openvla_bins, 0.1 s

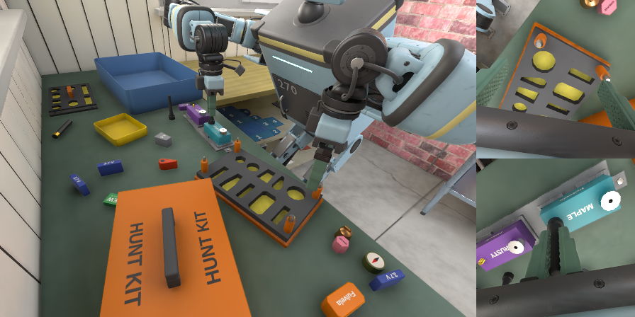R -86 -153 715, -7 78 62, 32 61 -73, 10. L 165 15 452, -6 78 62, -44 53 -72, 110. Base. Camera 419, 7 -78 -62

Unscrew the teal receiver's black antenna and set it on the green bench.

128 128 128 130 96 104 1 128 128 128 128 128 128 255 128 128 128
